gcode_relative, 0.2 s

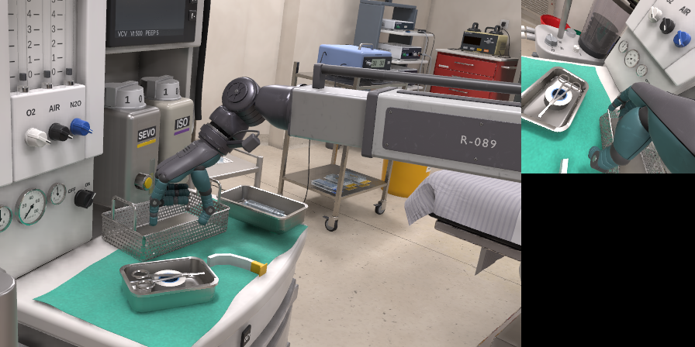R 641 -255 84, -2 6 -100, 96 29 -1, 43, tips 15 5 121, 15 90 121, 6 36 87, -9 31 78, -19 32 70. Camera 563 635 463, -6 -95 -30, -99 2 11

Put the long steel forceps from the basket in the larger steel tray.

G91 G1 X8.4 Y-17.5 Z0.3 A0.8 B-1.4 C7.9 S43.2
